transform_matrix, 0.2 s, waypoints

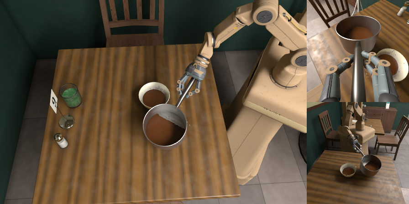R 314 -315 180, 76 -4 -65, -5 -100 1, 8, tips 0 -13 122, 10 14 123, -10 5 123. Camera 857 -145 1032, -45 -26 -86, -50 86 0
matrix: 0.653 -0.052 0.756 0.314 -0.029 -0.999 -0.044 -0.315 0.757 0.007 -0.654 0.180; gripper: 0.008; thumb: 0.000 -0.013 0.122; index: 0.010 0.014 0.123; middle: -0.010 0.005 0.123

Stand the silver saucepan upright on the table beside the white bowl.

matrix: 0.501 -0.035 0.865 0.346 0.001 -0.999 -0.042 -0.324 0.866 0.022 -0.500 0.127; gripper: 0.000; thumb: 0.000 0.009 0.109; index: 0.010 -0.007 0.112; middle: -0.010 -0.007 0.118
